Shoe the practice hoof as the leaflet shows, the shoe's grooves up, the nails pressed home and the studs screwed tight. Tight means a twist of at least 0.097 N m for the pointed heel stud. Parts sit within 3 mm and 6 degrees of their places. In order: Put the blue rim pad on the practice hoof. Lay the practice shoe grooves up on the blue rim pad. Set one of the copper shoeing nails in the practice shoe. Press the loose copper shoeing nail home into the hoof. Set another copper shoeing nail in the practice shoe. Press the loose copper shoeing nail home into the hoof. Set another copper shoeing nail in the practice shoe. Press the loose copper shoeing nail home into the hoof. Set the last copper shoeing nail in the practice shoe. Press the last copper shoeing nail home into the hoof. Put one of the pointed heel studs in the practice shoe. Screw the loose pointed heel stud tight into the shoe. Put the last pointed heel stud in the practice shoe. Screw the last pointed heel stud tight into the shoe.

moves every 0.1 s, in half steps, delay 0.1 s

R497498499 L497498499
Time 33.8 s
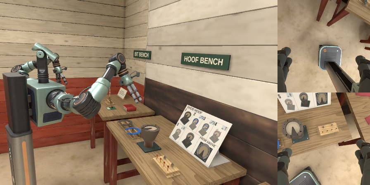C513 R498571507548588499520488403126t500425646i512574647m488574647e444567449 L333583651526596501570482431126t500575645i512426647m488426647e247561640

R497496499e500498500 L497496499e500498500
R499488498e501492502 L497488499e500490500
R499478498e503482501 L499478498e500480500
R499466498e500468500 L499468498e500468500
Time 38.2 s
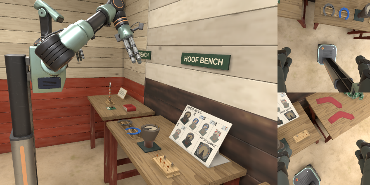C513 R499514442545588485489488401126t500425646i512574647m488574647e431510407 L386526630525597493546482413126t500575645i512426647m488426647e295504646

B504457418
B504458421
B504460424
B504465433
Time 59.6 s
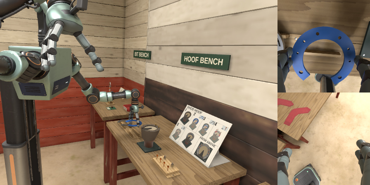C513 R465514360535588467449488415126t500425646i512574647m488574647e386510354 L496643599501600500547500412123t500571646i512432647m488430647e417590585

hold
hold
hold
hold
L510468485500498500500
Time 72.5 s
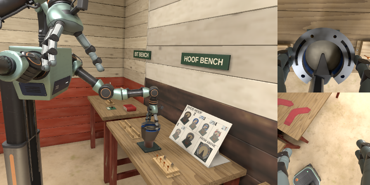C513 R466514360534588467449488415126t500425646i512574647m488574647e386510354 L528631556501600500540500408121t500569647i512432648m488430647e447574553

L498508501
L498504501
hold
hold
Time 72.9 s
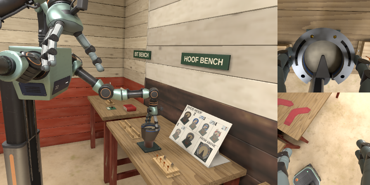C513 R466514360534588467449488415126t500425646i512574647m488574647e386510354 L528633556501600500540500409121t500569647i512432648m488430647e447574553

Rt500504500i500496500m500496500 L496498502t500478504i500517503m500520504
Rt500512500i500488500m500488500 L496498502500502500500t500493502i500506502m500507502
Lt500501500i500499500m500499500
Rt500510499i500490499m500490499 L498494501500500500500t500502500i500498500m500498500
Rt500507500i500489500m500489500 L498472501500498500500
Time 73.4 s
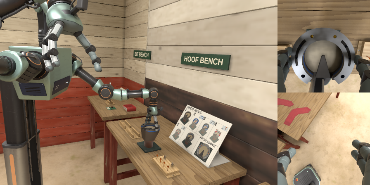C513 R466514360535588467449488415111t500435646i512563647m488563647e386510354 L528633556501600500540500408124t500571646i512431647m488429647e447574553

Rt500506500i500489500m500489500 L496450502499498498500
Rt500506500i500488500m500488500 L489438501500500488500t500501500
Rt500506500i500489500m500489500 L479444503500500479500t500502500i500498500m500499500
Rt500507500i500488500m500488500 L473446501501500472500
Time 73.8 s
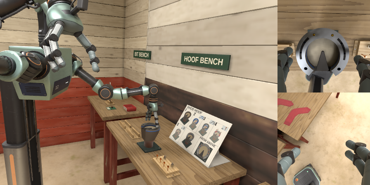C513 R466514360534588467449488415090t500444646i512550647m488550647e386510354 L528624556505600500540499409126t500572646i512429647m488427647e446576553

Rt500508500i500488500m500488500 L465452503501500468500t500502499i500498499
Rt500509500i500488500m500488500 L455460502500500463500
Rt500509500i500488500m500488500 L446464502501500461500i500499499
Rt500509500i500488500m500488500 L438464500500500454500
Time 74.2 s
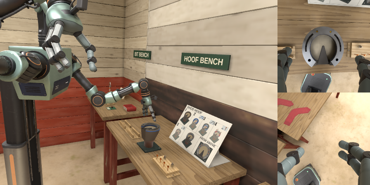C513 R466514360534588467449488415066t500453646i512536647m488536647e386510354 L522615556527596501539490409126t500575646i512427647m488426647e432589553

Rt500509500i500488500m500488500 L429462500500500450500i500499500
Rt500512500i500487500m500487500 L423460501501500452500
Rt500512500i500494500m500494500 L423456501501500456500
Rt500512500i500494500m500494500 L447468499501500472500
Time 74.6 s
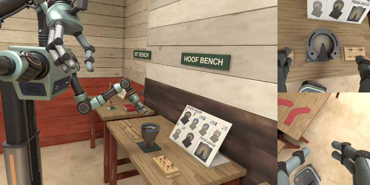C513 R465514360534588467449488415036t500467646i512520647m488520647e386510354 L507606555560580502533478408126t500575645i512426646m488426647e402604552

Rt500513500 L478486501500500488500
Rt500503499i500497499m500497499
Rt500509497i500491497m500491497
Rt500505500i500499500m500499500
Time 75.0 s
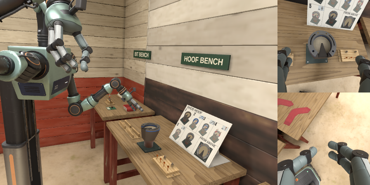C513 R465514359535588467449488415021t500478646i512516647m488516647e386510354 L502603555567574502531475408126t500575645i512426647m488426647e398605551

Rt500508498i500496499m500496499
Rt500499501i500503501m500503501
R491494505t500500501 L493498504
R491494505
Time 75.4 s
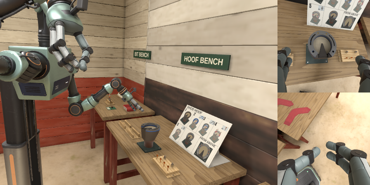C513 R465514360535588467449488415011t500484644i512513646m488513646e386510354 L502603555567574502531475408126t500575645i512426647m488426647e398605551

hold
hold
hold
hold
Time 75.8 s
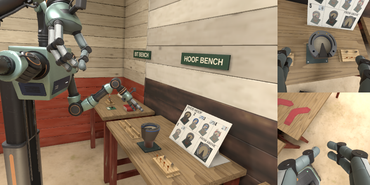C513 R465514360535588467449488415014t500483646i512515646m488515646e386509354 L502603555567574502531475408126t500575645i512426647m488426647e398605552

B500500501
B499498506
B498496515
B497493525
B496491535
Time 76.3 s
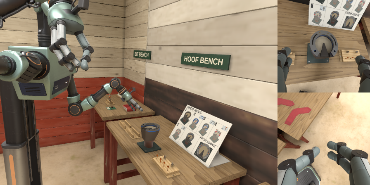C513 R467513361535588468450488414014t500483646i512515646m488515646e388510354 L500603557567574504533475409126t500575645i512426647m488426647e396605551

B494488544
B493485553
R495498503 L496498502 B493483561
B492481568
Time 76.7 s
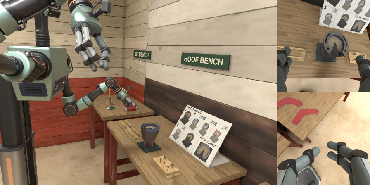C513 R480514369539588472461488409014t500483646i512515646m488515646e402510352 L490603568566574511543475413126t500575645i512426647m488426647e387605550

L498498501 B491480573
B491479577
B491478581
B491476585
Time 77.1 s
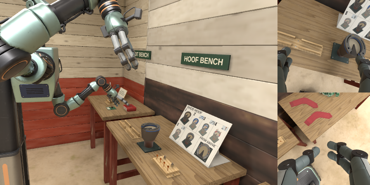C513 R499514386543588481480488403014t500483646i512515646m488515646e427510354 L469603583562574525560475424126t500575645i512426647m488426647e372605544

B490476585
B490476586
B490477585
B491477582
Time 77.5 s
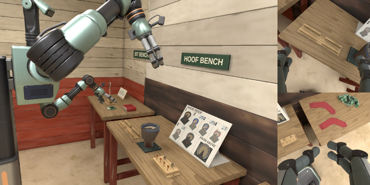C513 R518514411547588492505488401014t500483646i512515646m488515646e456509363 L440603595554574539577475441126t500575645i512426647m488426647e356605534

B492478579
B492480574
B492482568
B492483563
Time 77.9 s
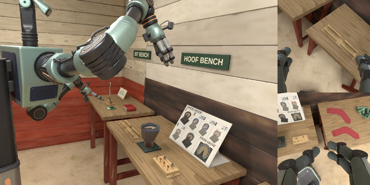C513 R530514438547588503527488404014t500483646i512515646m488515646e480509377 L413603599544574550588475460126t500575645i512426647m488426647e344605521

B493484556
B494487548
B495490538
B497492530
